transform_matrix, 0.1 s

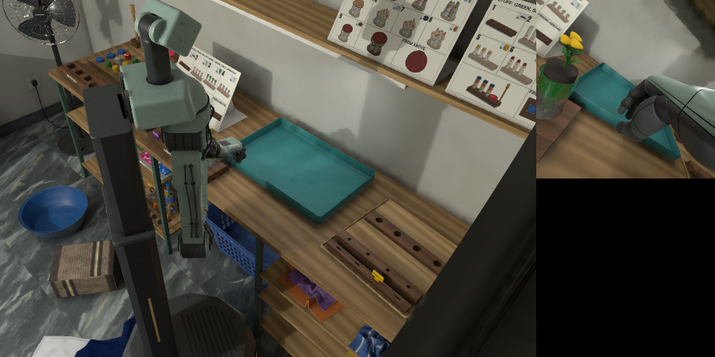R 315 314 147, 27 11 -96, 88 37 29, 16, tips 19 39 149, 31 74 150, 8 73 150, -13 48 80. Base. Camera -116 -1086 1400, 28 68 -68, 93 -36 3
matrix: -0.388 0.881 0.269 0.315 0.922 0.373 0.108 0.314 -0.005 0.290 -0.957 0.147; gripper: 0.016; thumb: 0.019 0.039 0.149; index: 0.031 0.074 0.150; middle: 0.008 0.073 0.150; ring: -0.013 0.048 0.080
base: 0.000 0.000 0.000

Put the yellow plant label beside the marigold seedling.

matrix: -0.372 0.887 0.275 0.350 0.928 0.359 0.096 0.289 -0.014 0.291 -0.957 0.151; ring: -0.013 0.048 0.079
